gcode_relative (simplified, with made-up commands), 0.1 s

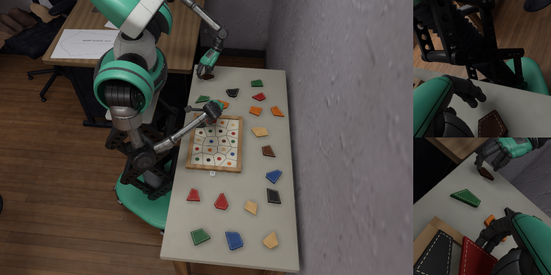R 298 24 51, 1 10 -99, 0 99 10, 47, tips 15 15 124, 24 77 125, 6 77 125, -10 42 57, -22 41 52. L 242 352 31, 0 0 -100, 65 76 0, 74, tips 15 -2 124, 24 -91 125, 6 -91 125, -10 -40 66, -21 -39 59. Base. Camera 372 -967 1196, -6 60 -79, 100 10 0

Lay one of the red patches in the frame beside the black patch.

T1 G91 G1 X-0.7 Y0.4 Z-4.4 A0.0 B0.0 C0.0 S31.8
T2 G91 G1 X0.0 Y0.0 Z0.0 A0.0 B0.0 C0.0 S65.1
